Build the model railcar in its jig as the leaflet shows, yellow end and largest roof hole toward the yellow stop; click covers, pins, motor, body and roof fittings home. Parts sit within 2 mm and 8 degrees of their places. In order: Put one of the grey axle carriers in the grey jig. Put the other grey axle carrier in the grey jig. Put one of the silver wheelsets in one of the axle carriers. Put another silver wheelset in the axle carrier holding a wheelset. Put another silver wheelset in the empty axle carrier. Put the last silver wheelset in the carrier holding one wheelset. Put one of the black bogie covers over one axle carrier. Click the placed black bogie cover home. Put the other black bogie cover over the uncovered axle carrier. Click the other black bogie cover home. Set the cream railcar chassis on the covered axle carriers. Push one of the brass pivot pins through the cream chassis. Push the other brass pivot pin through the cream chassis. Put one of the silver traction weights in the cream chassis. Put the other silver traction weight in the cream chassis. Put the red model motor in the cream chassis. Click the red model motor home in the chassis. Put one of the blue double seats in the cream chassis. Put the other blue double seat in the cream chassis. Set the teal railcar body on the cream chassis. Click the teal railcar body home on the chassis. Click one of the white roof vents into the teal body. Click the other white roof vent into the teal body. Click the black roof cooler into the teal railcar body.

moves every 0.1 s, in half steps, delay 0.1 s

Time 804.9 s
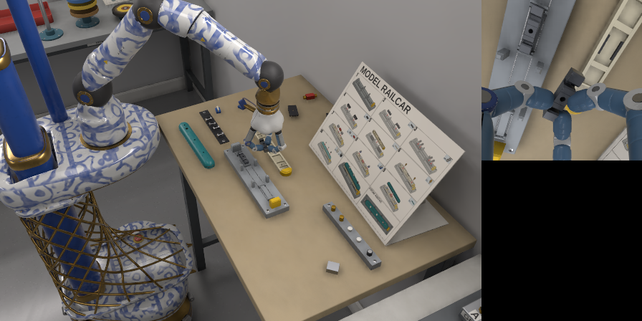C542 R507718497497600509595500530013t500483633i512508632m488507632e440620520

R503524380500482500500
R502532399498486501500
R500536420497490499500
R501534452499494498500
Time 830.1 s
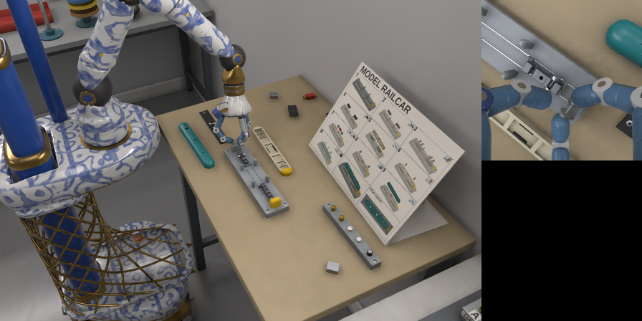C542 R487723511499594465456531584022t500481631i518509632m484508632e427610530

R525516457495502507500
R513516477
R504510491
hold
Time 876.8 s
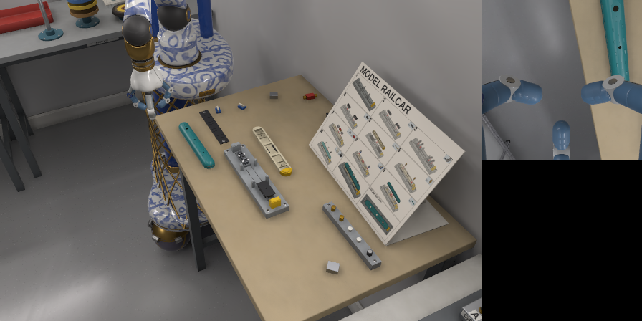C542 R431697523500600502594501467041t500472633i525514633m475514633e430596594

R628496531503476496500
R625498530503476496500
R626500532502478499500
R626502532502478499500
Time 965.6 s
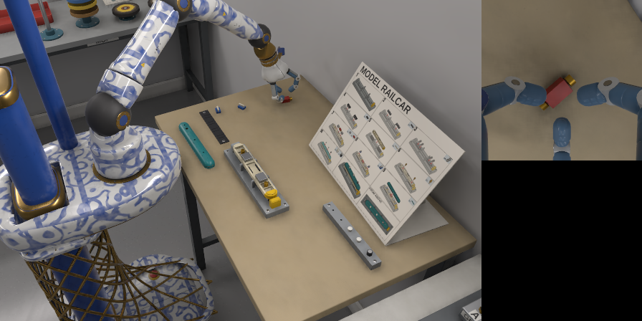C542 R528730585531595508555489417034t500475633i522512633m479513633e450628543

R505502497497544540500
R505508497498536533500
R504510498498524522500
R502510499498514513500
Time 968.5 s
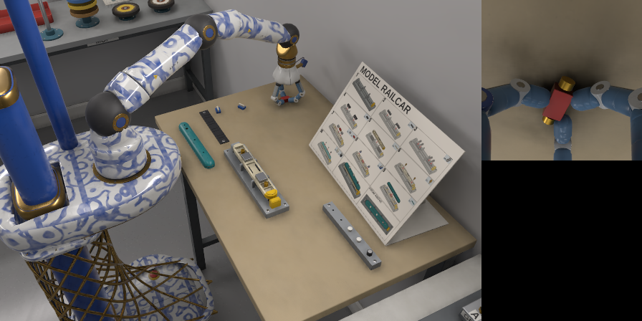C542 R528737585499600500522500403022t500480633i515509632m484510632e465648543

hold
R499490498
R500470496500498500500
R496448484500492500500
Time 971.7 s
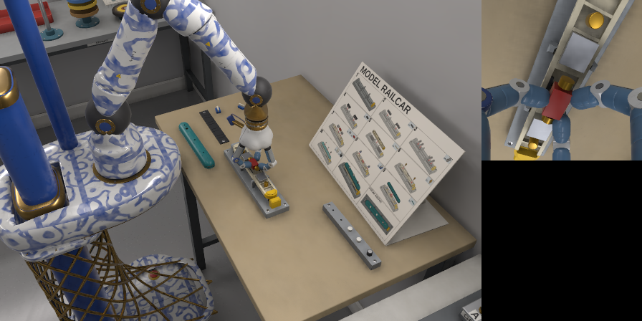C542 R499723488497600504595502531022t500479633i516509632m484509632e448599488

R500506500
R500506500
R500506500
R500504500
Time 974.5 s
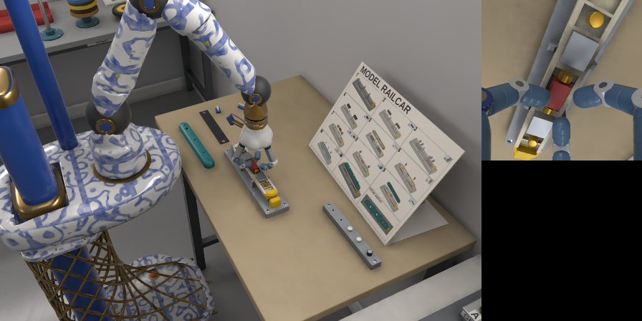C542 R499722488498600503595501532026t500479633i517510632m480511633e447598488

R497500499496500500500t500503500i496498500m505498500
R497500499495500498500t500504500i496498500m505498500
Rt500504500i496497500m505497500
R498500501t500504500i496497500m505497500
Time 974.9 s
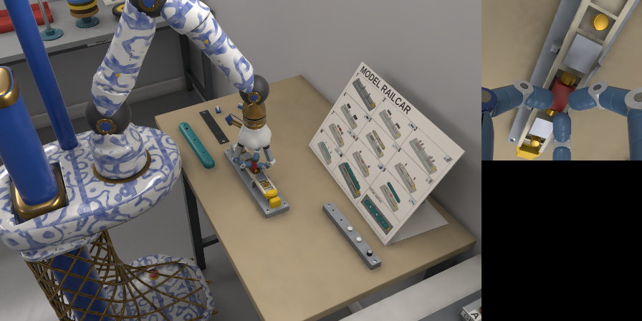C542 R498722488499600501595501532016t500483633i513508633m486509633e446598489

Rt500505500i496498500m505497500
Rt500505500
R500504500t500502498i497498498m503498497
R500506500t500501500i500499500m501499500
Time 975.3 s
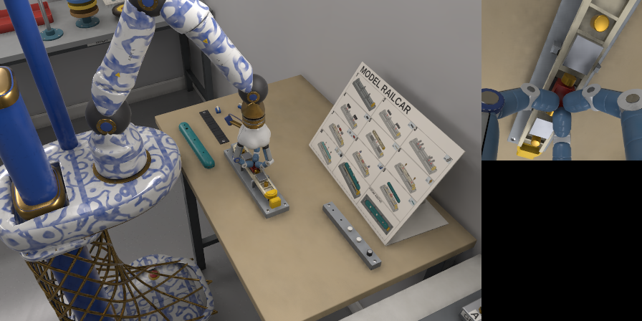C542 R498722488499600500595501532005t500489633i509505633m491506633e446598489

R500508500
R500510500i501501501
R500514500t500501499i498499499m501499499
R500516500t500503498i496498497m504497497
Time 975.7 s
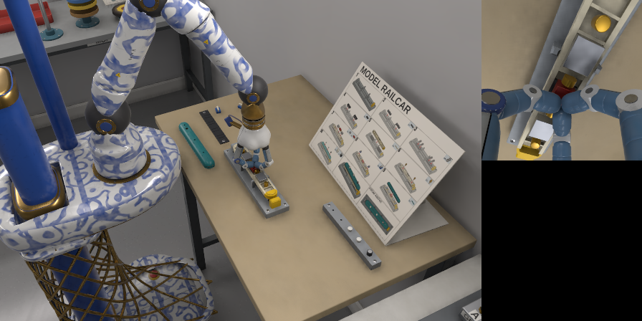C542 R498723488499600500595501532002t500490632i508504632m492505632e447598489

R500518500
R498518501t500502500
R498518501i496498499
hold
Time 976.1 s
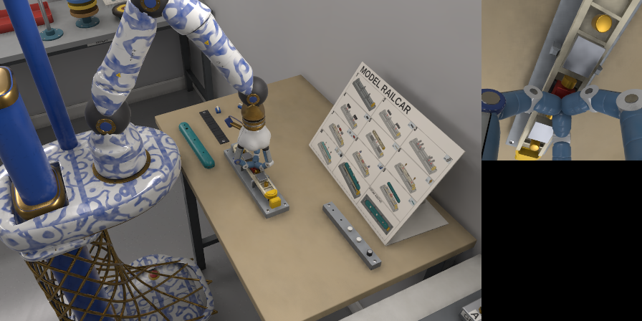C542 R498724488500600500595500532001t500491630i507504630m493504630e447598489

R500518500501500502500
hold
hold
R498498501
R497480506500498500500t500500501i498499500m502499500
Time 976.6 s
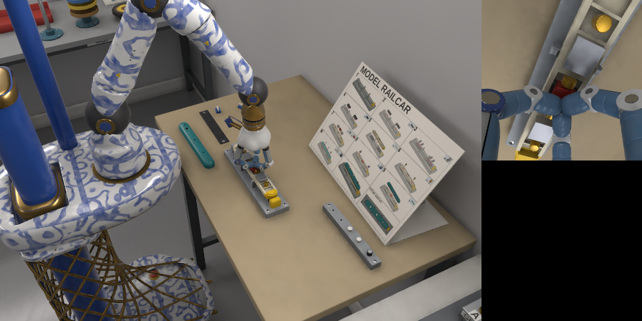C542 R498724488499600500595500532001t500491630i507504630m493504630e447598489

R490464528501492497500t500493501i506504501m495503501
R480454556500482496500t500484502i515509501m486508501
R473460585502474495500t500483503i515509502m485509502
R469470606501468493500t500489501i511506501
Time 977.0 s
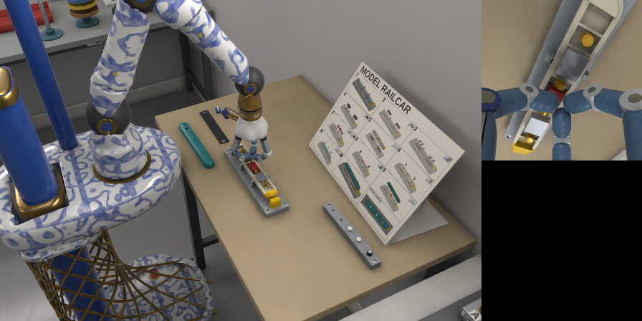C542 R496718494501600500593499538013t500484632i512507631m488507632e441595490

R466480614501464493500
R464488618501462493500t500499499m498501500
R464496618501462490500
R464500618501464490500
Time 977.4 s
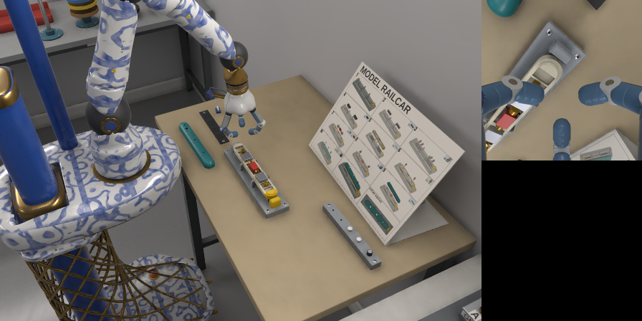C542 R490713517506600501580494560037t500473633i523513632m478513633e433593495

R463506616500464491500
R464510618498464492500
R463516616498464492500
R464522615498464492500
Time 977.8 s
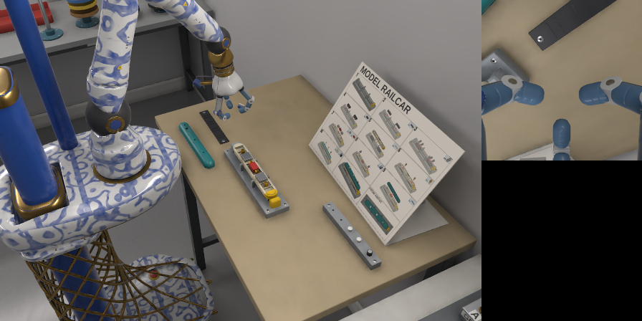C542 R483714541513599502561491579037t500473633i523513633m477513633e432594503

R464532613497464490500
R465540608497466490500
R471550589498472492500
R478556564499478494500
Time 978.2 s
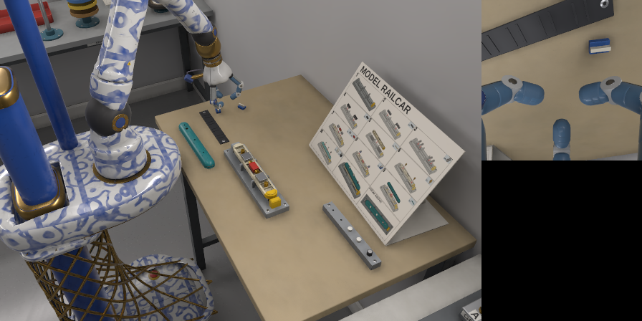C542 R476720565519598503538490592037t500473633i523513633m477513633e435599517

R488550536
R497536515502494499500
R499518503502498499500
hold
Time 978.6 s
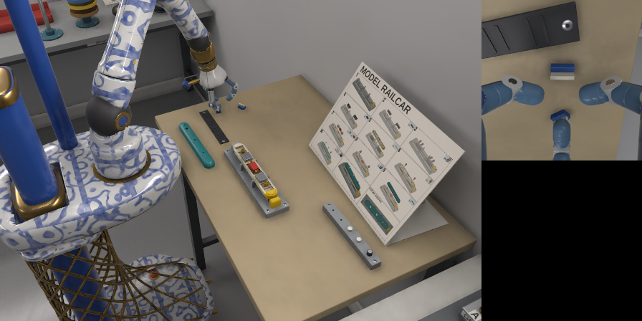C542 R473730574521598504528490595037t500473633i523513633m477513633e437605527

hold
hold
hold
hold
R500510500
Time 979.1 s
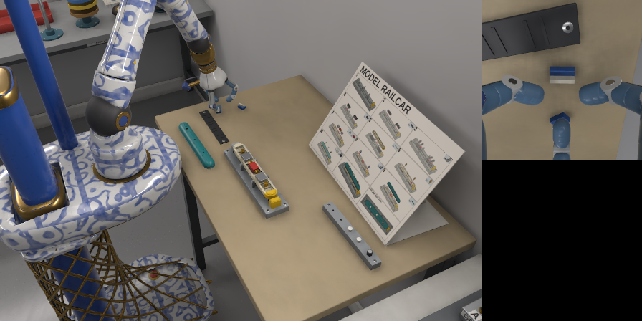C542 R473731574521598504528490595037t500473633i523513633m477513633e436605528

R498518501500502500500
R498522501
R497518499
R499514498
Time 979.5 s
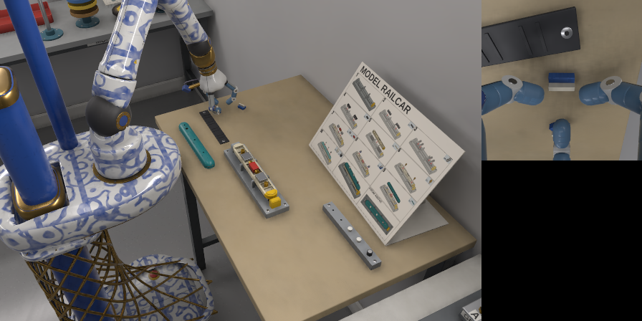C542 R473734575521598504529490595037t500473633i523513633m477513633e437607530

R500512500
hold
hold
hold
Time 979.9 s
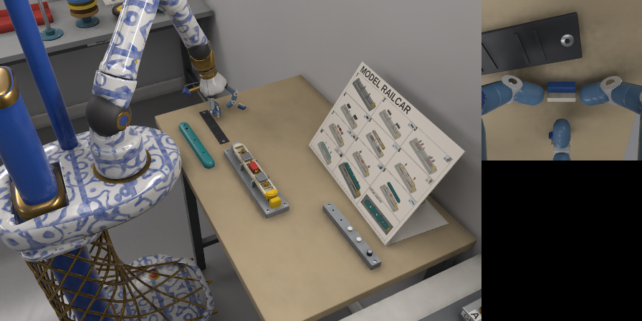C542 R473736575521598504529490595037t500473633i523513633m477513633e437608532

Rt500506500i495497500m505497500
Ri491495500
Rt500505500i496498500m505497500
Rt500498500i500500499m505497500
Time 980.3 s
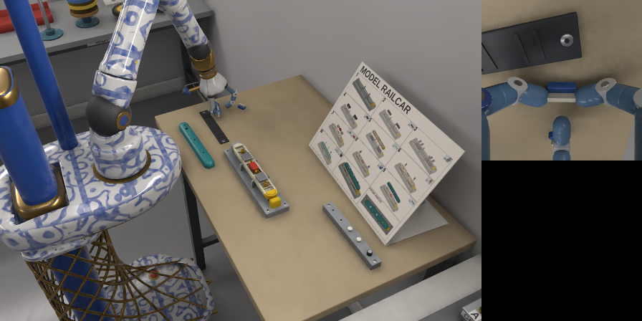C542 R473736575521598504529490595028t500478633i518511633m481511633e437608532

Rt500499499i499498499m501499499
Rt500501498i495496497m503498497
hold
Rt500503499
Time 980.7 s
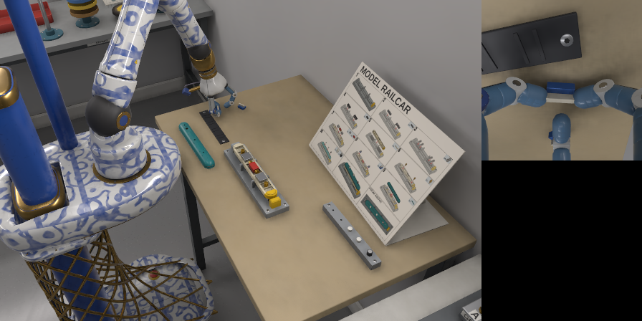C542 R473736575521598504529490595025t500476632i517511632m485509631e437608532

Ri497497499
Rm501500500
Ri497496498
R501488497
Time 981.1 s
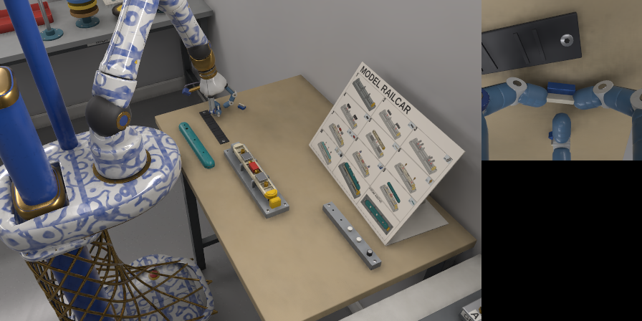C542 R473736575521598504529490595023t500477632i516511633m486508630e437608532

R503468496500502500500
R513446482500506500500
R531430460500514500500
R546426438498524501500
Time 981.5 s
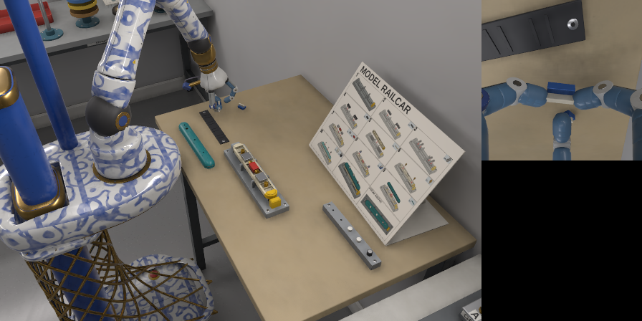C542 R475728572522598503532490594023t500477633i516511633m486508630e436605527

R556434419498532501500
R561448408497536499500
R562460400497536499500i498495498
R560470397498536501500
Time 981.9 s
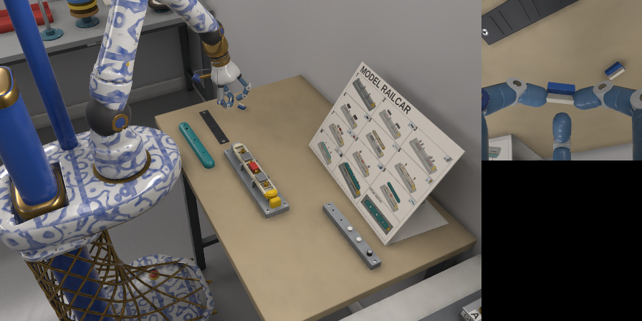C542 R486716555522598498552490585023t500477633i516511633m486508630e434598514

R555476393498538501500
R552480390496540500500
R549484389496540500500
R544490388498538501500
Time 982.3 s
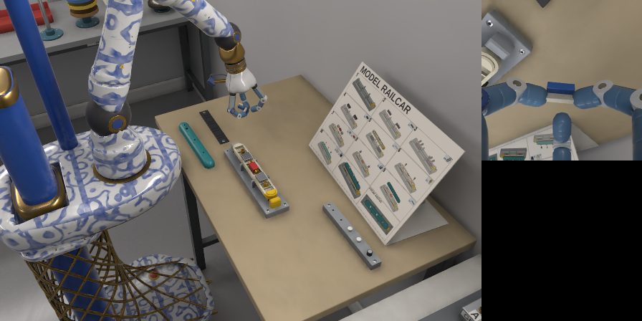C542 R497711532520598491574491567023t500477633i517510633m486508630e434595505

R540494385498538501500
R535496383497540499500
R532500383496540500500
R527504383496538500500
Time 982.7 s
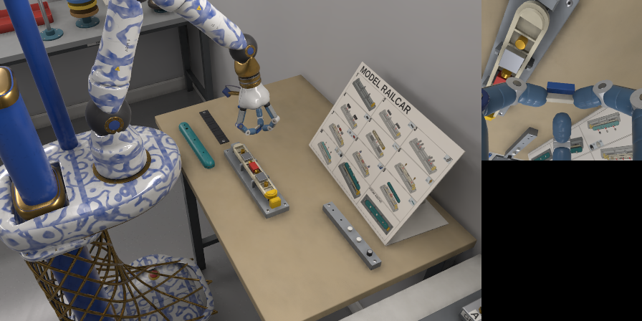C542 R504710508516598486589492544023t500477633i517510633m486508630e436594500

R522510381498538501500
R517516381498538501500
R515522380498538501500
R509530391497534499500
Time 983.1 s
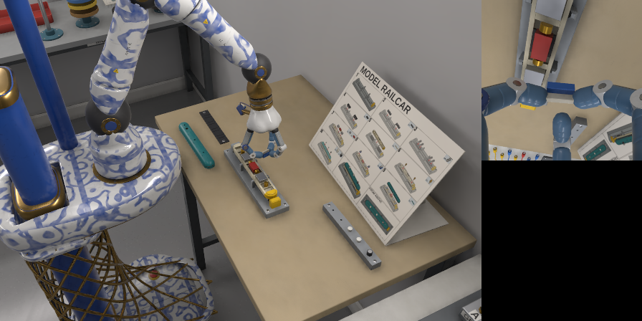C542 R508712483510598481598494518023t500477633i517510633m486508630e441596495

R504536407497528499500
R501538436498520501500
R502534465498510501500
R501522486
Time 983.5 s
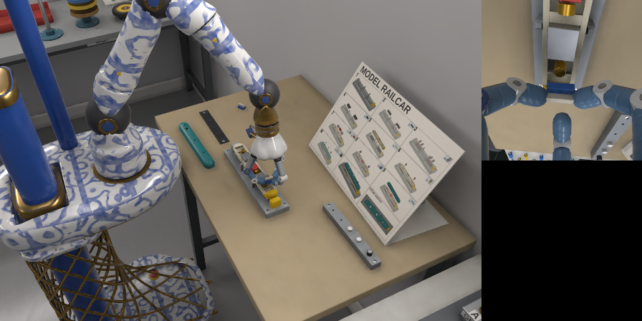C542 R509720466505598479600495500023t500477633i517510633m486508630e449600491

R500510496
hold
hold
hold
R500502500501506502500
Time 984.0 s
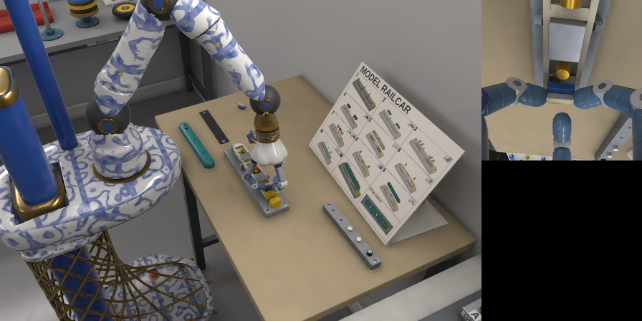C542 R509722465505598479600495499023t500477633i517510633m486508630e452601491

R500506500502508504500
R500508500502506504500
R500506500
hold
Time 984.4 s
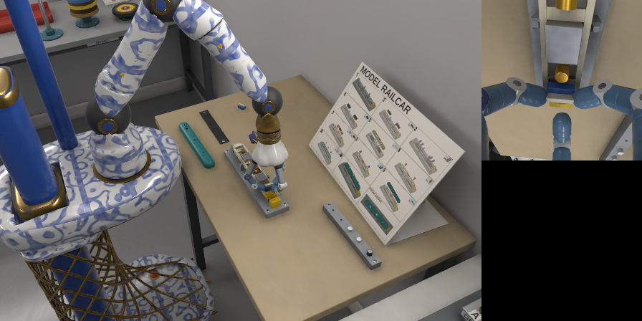C542 R509723465503598479600496495023t500477633i517510633m486508630e453602491

R501502497
R501502497
R502504499
R500506500
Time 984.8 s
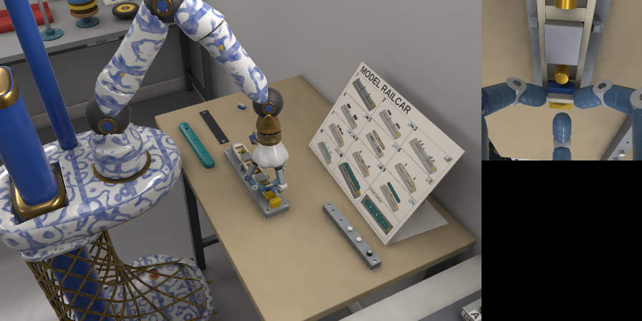C542 R509724464502598480600496495023t500477633i517510633m486508630e454602491

hold
R498502501
hold
hold
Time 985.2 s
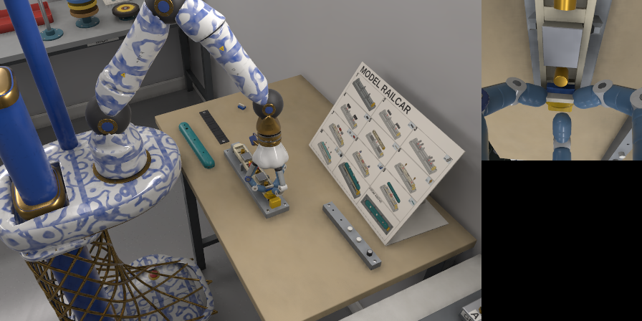C542 R509725464503598479600496495023t500477633i517510633m486508630e455603491

R500500500
Rt500502499i498496498
Rt500501500i499499500
Rt500499500i501500500
